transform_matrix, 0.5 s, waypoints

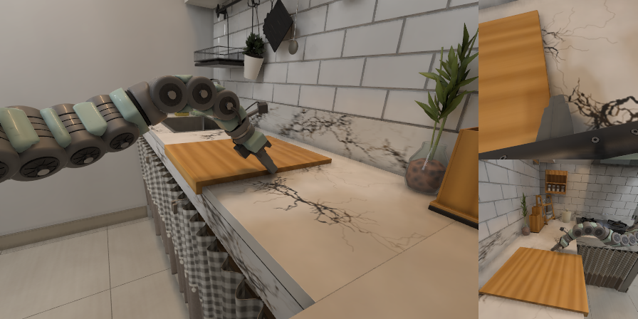R 834 203 866, 66 7 -74, 13 -99 2, 0. Base. Camera 503 -365 1109, 35 88 -32, 93 -36 4
matrix: 0.736 0.131 0.664 0.834 0.111 -0.991 0.072 0.203 0.667 0.021 -0.745 0.866; gripper: 0.000
base: 0.000 0.000 0.000

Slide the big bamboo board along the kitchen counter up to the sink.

matrix: 0.734 0.153 0.661 0.821 0.113 -0.988 0.103 0.296 0.669 -0.001 -0.743 0.867
